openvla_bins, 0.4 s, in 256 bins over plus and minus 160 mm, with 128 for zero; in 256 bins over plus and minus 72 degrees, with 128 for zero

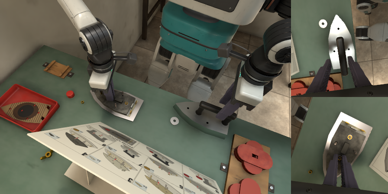R -129 -5 633, -4 52 85, -13 85 -52, 9. L 238 35 528, -4 51 86, 40 -78 49, 46. Base. Camera 580, 4 -52 -86

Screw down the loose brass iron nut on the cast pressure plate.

128 127 129 125 163 186 49 128 128 128 128 128 128 91 128 128 128
